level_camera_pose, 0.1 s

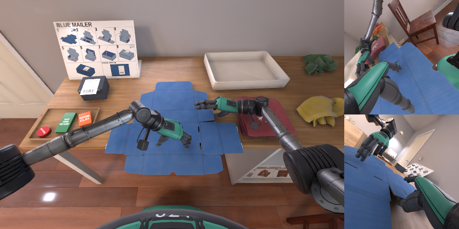R 173 566 438, -56 82 12, -79 -57 21, 67, tips 16 42 122, 23 122 116, 4 127 121, -10 40 66, -21 39 60. L 4 550 275, -1 100 1, -100 -1 1, 96, tips 15 12 123, 24 -106 124, 6 -106 125, -10 -40 66, -21 -39 60. Base. Head 0 49. Camera 585, 0 79 61, 100 0 0
R543642359444582512421443521067t500500500i500500500m500500500r500500500l500500500 L501637319499600501400499501096t500500500i500500500m500500500r500500500l500500500 B500500500 E500500

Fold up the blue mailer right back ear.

R543642360444582512421443521064t500502499m500499500 L498638328i499500500 E500499
